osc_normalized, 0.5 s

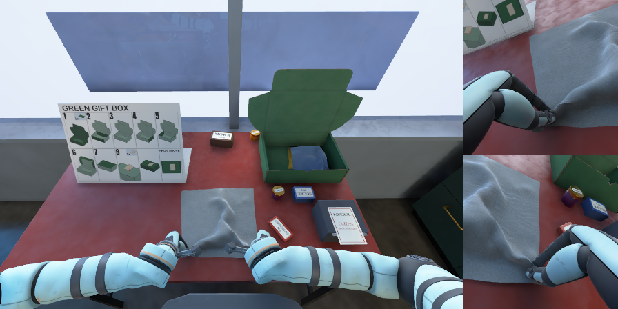R 302 -66 825, -5 24 -97, 86 -48 -16, 0, tips 14 31 105, 14 42 105, 6 38 53. L 302 136 825, -1 -32 -95, -87 -46 16, 0, tips 14 -32 105, 14 -44 106, 5 -37 57. Base. Head 0 45. Camera 94 0 1469, 68 0 -74, 0 -100 0

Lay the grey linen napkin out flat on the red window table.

[-0.011, -0.013, -0.039, -0.072, -0.114, 0.086, 1.00, 0.000, 0.000, 0.000, 0.000, 0.000, 0.000, 0.000, 0.000, 0.000, -0.010, 0.009, -0.039, 0.114, -0.093, -0.091, 1.00, 0.000, 0.000, 0.000, 0.000, 0.000, 0.000, 0.000, 0.000, 0.000, 0.000, 0.000, 0.000, 0.000, 0.000]
